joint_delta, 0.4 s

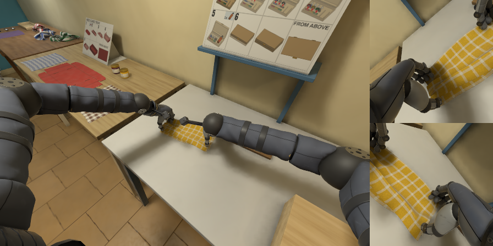R joints 74 11 -92 83 36 -73 80, 604 43 29, 4 1 -100, 100 3 4, 59, tips 13 10 124, 22 83 126, 4 84 126, -12 84 122, -28 84 109. L joints 95 47 -121 89 66 -29 42, 633 246 28, 3 -1 -100, -95 31 -4, 50, tips 15 -14 124, 21 -80 125, 4 -79 125, -13 -79 122, -27 -81 109. Torso joints 649. Base. Head 15 44. Camera 130 21 564, 70 18 -69, 26 -97 0

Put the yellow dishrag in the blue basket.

R501500501501501498499499t502501500i498500499m500499499r500500500l500502500 L502501500501503498497501i500500500m500499500r500499500l500500500 B500500500 E499500
